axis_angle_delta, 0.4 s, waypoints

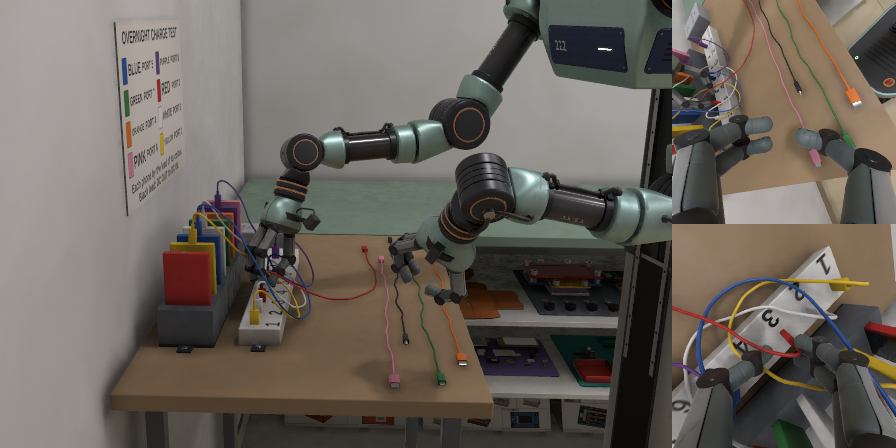R 645 -134 934, 32 23 -92, 72 57 40, 22, tips 0 -21 146, 12 20 147, -12 18 147. L 447 124 997, 14 -61 -78, -61 57 -55, 22, tips 0 20 129, 12 -19 130, -12 -19 130. Base. Camera 824 1142 1398, -23 -94 -27, -97 23 1

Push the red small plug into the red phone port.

right position: -4.4 2.3 4.9; rotation: 0.69 0.51 -0.52 9.2; gripper: 2.1; thumb: 0.0 0.1 0.0; index: 0.0 -0.1 0.0; middle: 0.0 0.1 0.1
left position: 0.0 0.0 0.0; rotation: 0.29 0.79 0.54 0.3; gripper: 2.2; index: 0.0 0.0 0.0; middle: 0.0 0.0 0.0
base: 0.0 0.0 0.0
